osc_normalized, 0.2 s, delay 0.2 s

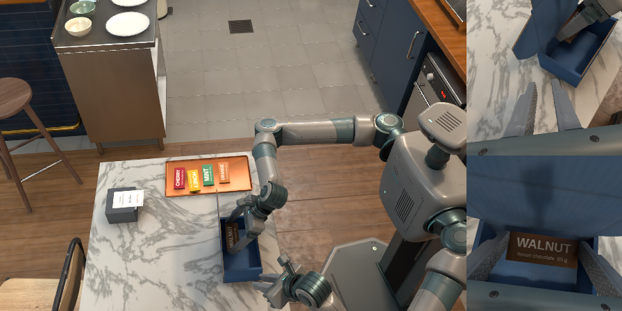R 705 -52 121, 52 -8 -85, -14 -99 1, 109. L 668 172 203, 35 -53 -77, -83 -55 0, 24. Base. Camera 870 715 1439, -15 -64 -75, -97 23 -1

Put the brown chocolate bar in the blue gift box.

[-0.001, -0.003, 0.001, 0.000, 0.000, 0.000, -0.66, -0.002, -0.005, 0.002, 0.000, 0.000, 0.000, 0.63, 0.000, 0.000, 0.000]
